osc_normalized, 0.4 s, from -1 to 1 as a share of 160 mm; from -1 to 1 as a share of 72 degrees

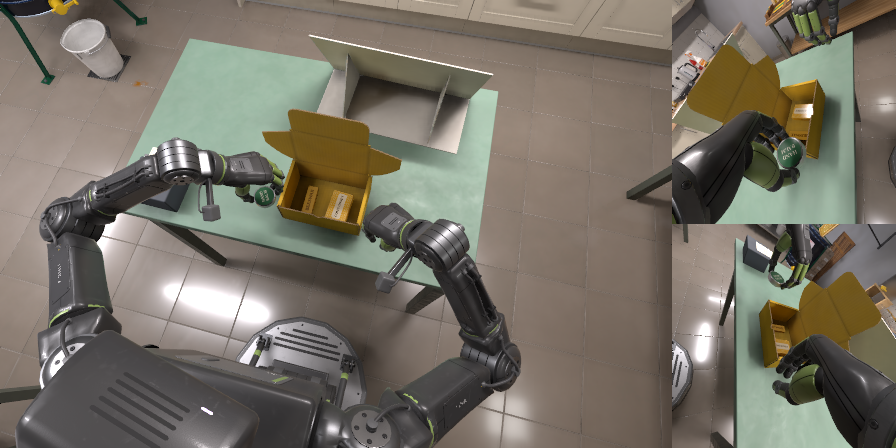R 400 -178 163, 0 0 -100, 57 82 0, 10, tips 15 34 125, 21 59 125, 4 59 126, -13 60 121, -27 62 109. L 451 96 163, 0 0 -100, -60 80 0, 42, tips 15 -16 124, 22 -75 125, 4 -71 125, -13 -68 121, -27 -69 109. Base. Camera 165 -174 909, 32 12 -94, 24 -97 -4

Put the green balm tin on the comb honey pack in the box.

[0.000, -0.003, 0.000, 0.000, 0.000, 0.000, 0.79, 0.000, 0.000, 0.000, 0.000, 0.000, 0.000, 0.000, 0.000, 0.000, 0.000, 0.000, 0.000, 0.000, 0.000, 0.000, -0.042, -0.527, -0.027, 0.001, 0.000, -0.320, 0.44, 0.007, -0.005, -0.005, 0.000, 0.000, 0.000, 0.000, 0.000, 0.000, 0.000, 0.000, 0.000, 0.000, 0.000, 0.000, 0.000, 0.000, 0.000]
